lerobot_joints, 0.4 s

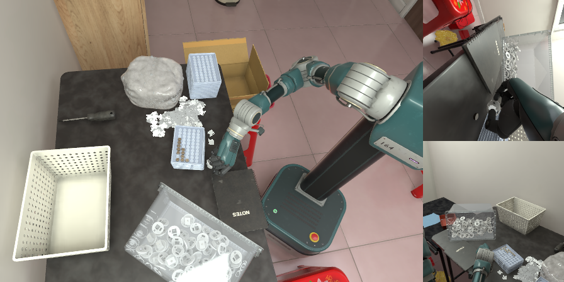R joints -45 26 39 126 57 -43 -70, 326 -426 22, 42 -48 -77, 77 63 2, 11, tips 17 29 106, 18 65 108, 6 44 64, -10 42 57, -22 42 52. Torso joints 612. Camera 731 -259 949, -45 -21 -87, -56 82 10
{"j1.pos": -44.5, "j2.pos": 26.1, "j3.pos": 38.9, "j4.pos": 125.5, "j5.pos": 56.5, "j6.pos": -43.3, "j7.pos": -69.8, "grip.pos": 11, "thumb_x.pos": 16.8, "thumb_y.pos": 28.7, "thumb_z.pos": 106.3, "index_x.pos": 17.5, "index_y.pos": 65.0, "index_z.pos": 108.2, "middle_x.pos": 6.2, "middle_y.pos": 44.3, "middle_z.pos": 64.4, "ring_x.pos": -10.1, "ring_y.pos": 42.4, "ring_z.pos": 57.1, "little_x.pos": -21.6, "little_y.pos": 41.6, "little_z.pos": 51.9, "t1.pos": 611.5}

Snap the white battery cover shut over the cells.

{"j1.pos": -40.7, "j2.pos": 25.0, "j3.pos": 37.0, "j4.pos": 125.8, "j5.pos": 46.1, "j6.pos": -48.4, "j7.pos": -63.4, "grip.pos": 0, "thumb_x.pos": 16.6, "thumb_y.pos": 31.3, "thumb_z.pos": 104.5, "index_x.pos": 18.5, "index_y.pos": 60.8, "index_z.pos": 106.6, "middle_x.pos": 6.2, "middle_y.pos": 44.3, "middle_z.pos": 64.3, "ring_x.pos": -10.2, "ring_y.pos": 42.6, "ring_z.pos": 56.8, "little_x.pos": -21.2, "little_y.pos": 41.7, "little_z.pos": 51.9, "t1.pos": 611.5}
